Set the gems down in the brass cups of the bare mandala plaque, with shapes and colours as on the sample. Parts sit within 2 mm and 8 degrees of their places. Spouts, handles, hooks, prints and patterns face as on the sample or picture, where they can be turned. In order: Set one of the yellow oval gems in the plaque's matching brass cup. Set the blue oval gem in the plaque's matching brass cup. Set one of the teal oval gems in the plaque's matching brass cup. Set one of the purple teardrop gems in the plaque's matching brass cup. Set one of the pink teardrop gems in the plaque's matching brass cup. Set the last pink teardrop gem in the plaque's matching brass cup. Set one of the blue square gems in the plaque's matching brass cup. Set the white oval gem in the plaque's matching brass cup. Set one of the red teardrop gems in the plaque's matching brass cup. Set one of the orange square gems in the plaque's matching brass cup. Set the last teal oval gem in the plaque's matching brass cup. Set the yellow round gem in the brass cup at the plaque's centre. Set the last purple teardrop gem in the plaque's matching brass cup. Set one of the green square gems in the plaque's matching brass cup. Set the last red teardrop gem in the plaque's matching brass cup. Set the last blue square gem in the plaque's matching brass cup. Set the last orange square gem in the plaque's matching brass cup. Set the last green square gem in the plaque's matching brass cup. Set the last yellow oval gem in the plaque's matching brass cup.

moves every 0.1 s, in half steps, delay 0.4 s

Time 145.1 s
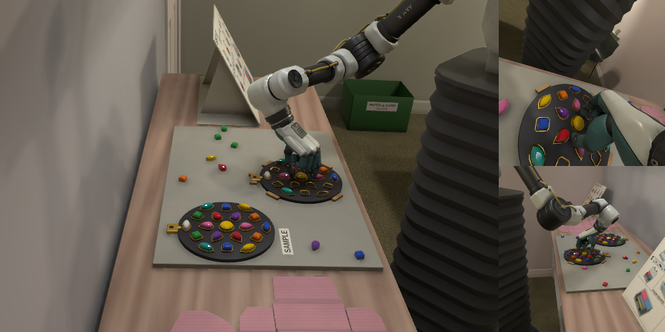C529 R543671546500600500589500454022t515522625i515574625m506544572r490540564l479539558e582610600

R501476415500496500500t500499500i500501500
R503486387500494500500t500502500i500497500m500500501r500500501l500499501
R503492371500494500500t499500500i500498500m500500501r500500501l500500501
R501494369502494500500t500503500i500497500m500500499r500500499l500500499
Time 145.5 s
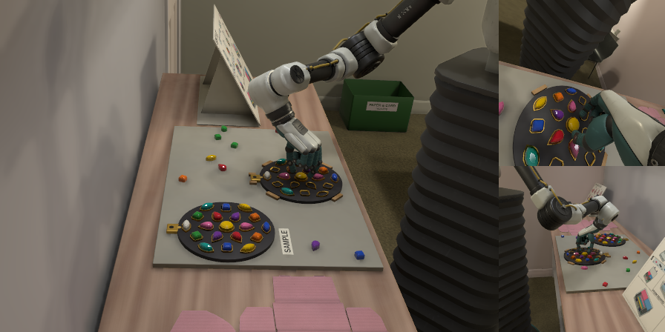C529 R543668544500600500589500454016t515526624i516570625m506544572r490541564l479540558e581610600

R501496371502494500500t500498500i499501500m500500501r500500501l501500500
R501496373500494502500t500503499i500497499m500500499r500500499l501500499
R503494373500494502500t500499500i499500500m500500501r500500501l500500501
R503494375500494502500
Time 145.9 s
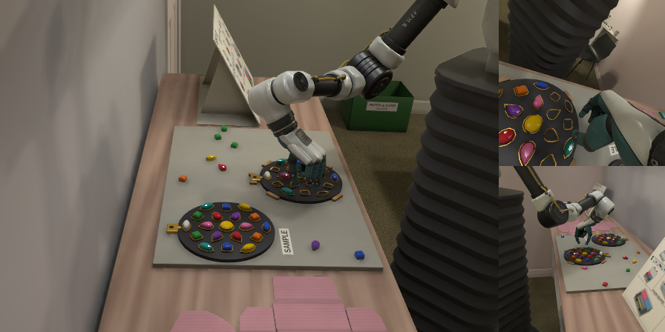C529 R543665522500600500591500458015t515526624i516569625m506543574r490540566l478539559e582616579

R505494390t500498501
R504496414500496502500
R503496444
R503496466
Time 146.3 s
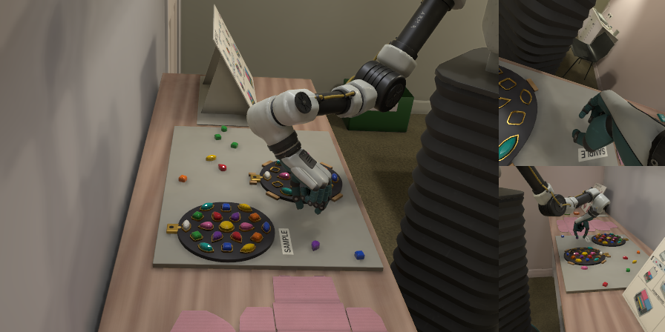C529 R542665497500600500592500461013t515527624i515568625m506543574r490540566l479539559e583612550

R502496484498498500500
R501496494
R502498498
hold
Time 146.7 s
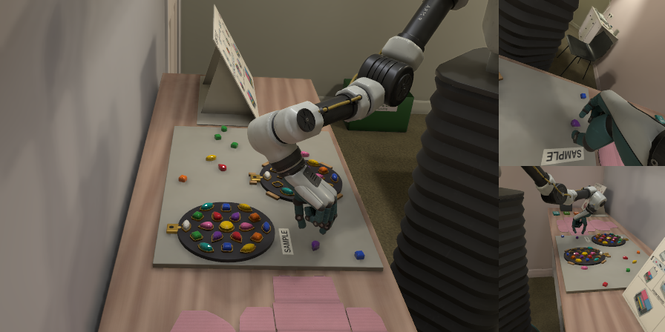C529 R543665481500600500593500464015t515525624i515569625m506543574r490540566l478539560e580602533

hold
hold
hold
hold
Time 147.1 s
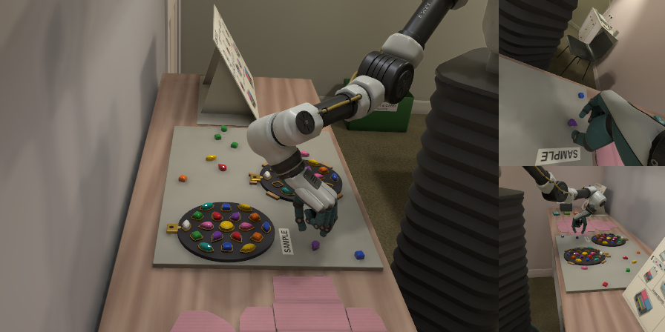C529 R542665480500600500593500465015t515525624i515569625m506543574r490540566l478539560e580600530

R504496503
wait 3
R512510500
R520526501
R520536501502498500500
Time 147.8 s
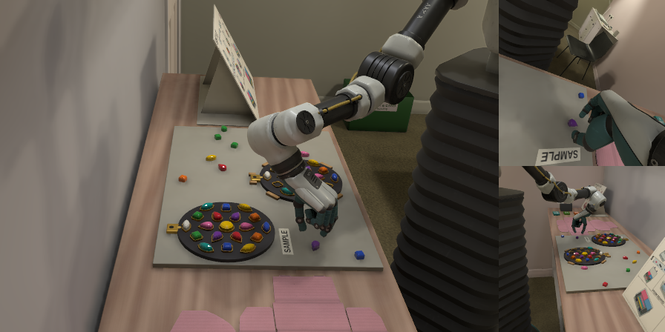C529 R543665480500600500594500465015t515525624i515569625m506543574r490540566l478539560e580600531

R514532500
R508520499
R504512501t500506500i500496500
hold
R502498500i500495500
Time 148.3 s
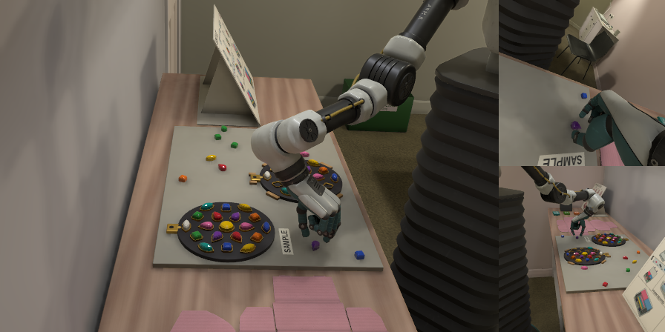C529 R545670480500600500594500465015t515525624i515569625m506543574r490540566l478539560e581601530

Rt500505500i501495500
Rt500505500i501495500
Rt500505500i501494500
Rt500505500i501494500
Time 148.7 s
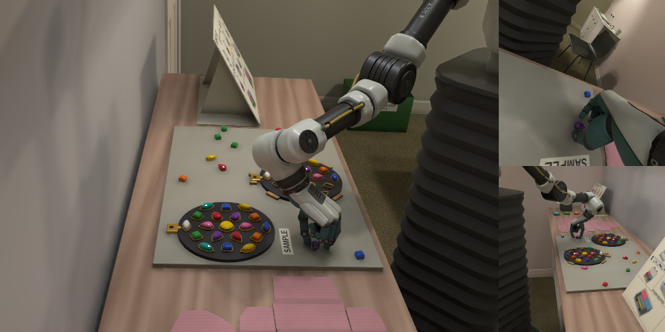C529 R545673480500600500594500465011t515529625i515567625m506543574r490540566l478539560e580599529

Rt500502499i500497499
Rt501506498i501494498m500500498r500500498l501500498
Rm500500497r500500497l501500497
Rt500506498i501492498
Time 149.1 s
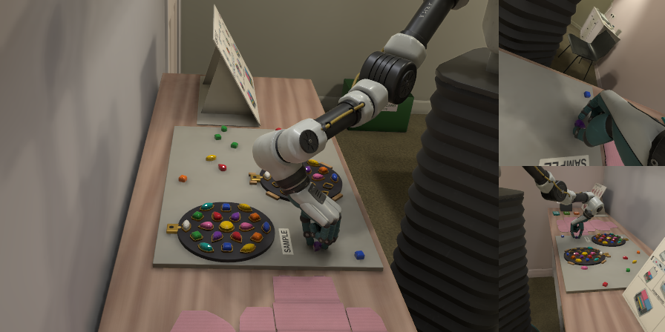C529 R546673479500600500594500465005t515533625i515563626m506543574r490540566l478539560e580599529

R502494502t500505499m500500497r500500497l500500497
R502488502m500500497r500500497
R501474506m500500497l500501498
R500462516
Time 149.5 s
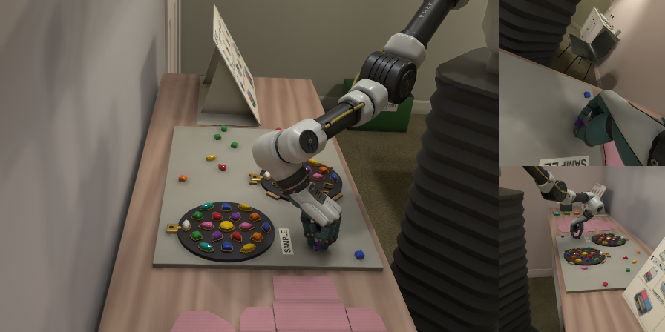C529 R546673479500600500594500465003t515535624i515563626m506543573r490540565l479539558e580599529

R497462552500504500500
R493468586500506500500
R489480615500508500500
R487490623500508500500
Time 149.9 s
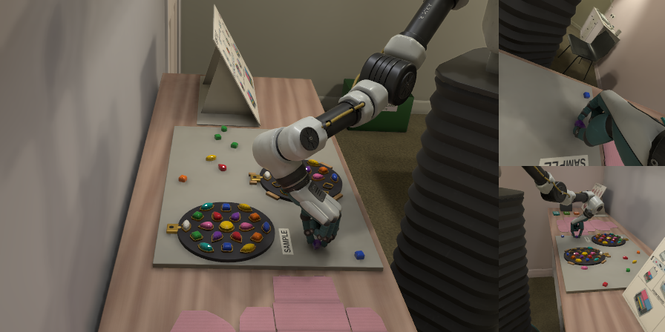C529 R545671480500600500594500465004t515534625i515561626m507544569r490540561l479539555e581601530

R489498626500508500500
R489498624500508500500
R488498621500508500500
R488498621500508498500
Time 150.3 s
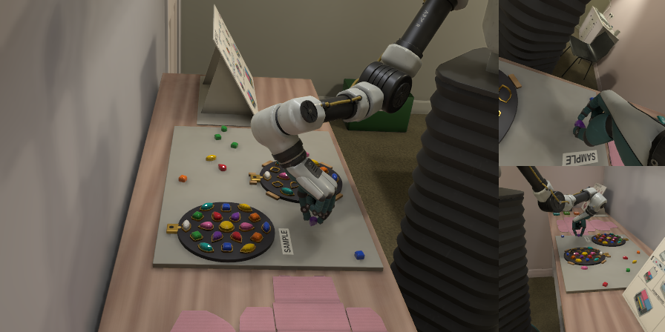C529 R544665494500600500592500462004t515534625i515561626m507544569r490540561l479540555e584611545

R490500608500506498500t501507498i501495499m500500499r500501499
R493504586500506500500
R497508554
R498512530
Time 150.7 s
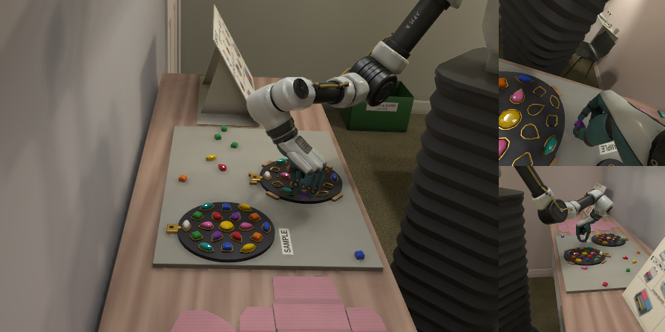C529 R541665519499600500590501457004t515534625i515561626m507544569r490540561l479540555e582616571

R501510508
R502506502
R502502498
hold
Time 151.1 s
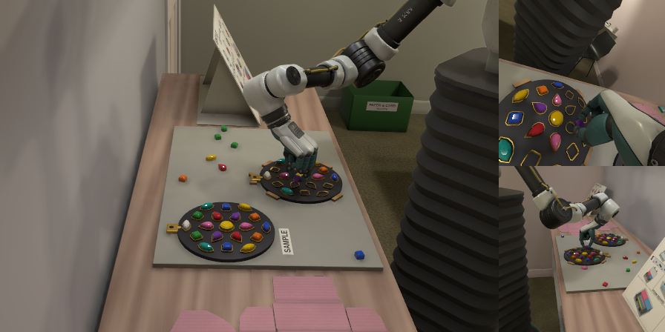C529 R539666537499600500588500453003t515534625i516562626m507544568r490541560l479540555e580612591

hold
hold
hold
hold
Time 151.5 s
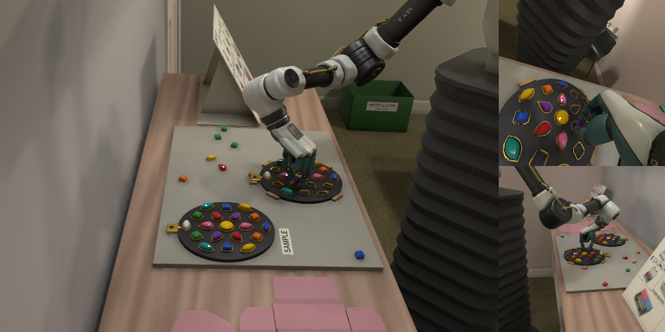C529 R539668538500600500588500453003t515534625i516562626m507544568r490541560l479540555e580612591

R500498498
hold
hold
R502496498
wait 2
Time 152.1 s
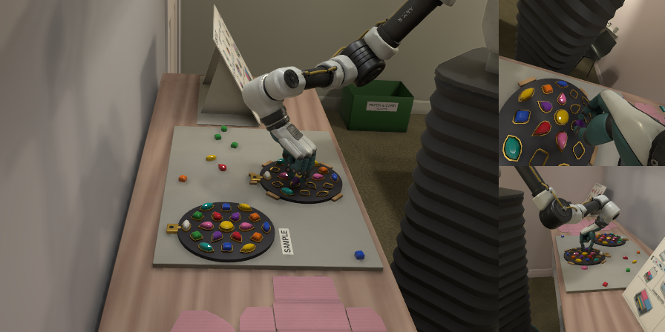C529 R539669538500600500588500453003t515534625i516562626m507544568r490541560l479540555e580612591

R500500500500504500500
R500504502500508500500
R499508504
R500508502
R500506500
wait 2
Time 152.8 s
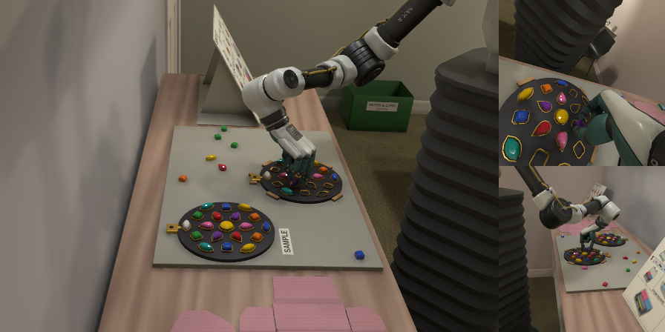C529 R539669538500600500587500451003t515534625i516562626m507544568r490541560l479540555e580612591

hold
Rt501503499i500497499
Rt500501500i500499500
Rt500498500i500502500
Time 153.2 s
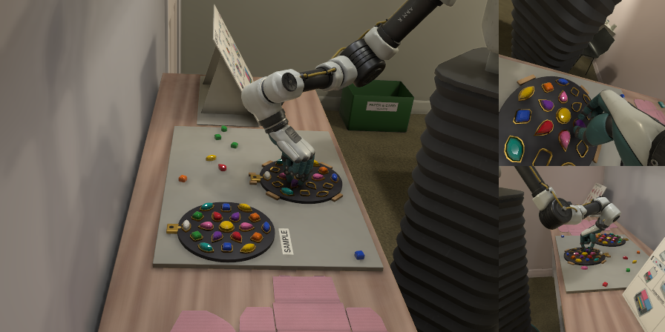C529 R538671538500600500587500450003t515534625i516562626m507544568r490541560l479540555e580612591

Rt500496500i500504500
Rt500493500i500506500m500500502r500500501l500500501
Ri499506499m500499503r500499503l500499502
Ri499502500m500499504r500498503l500499503
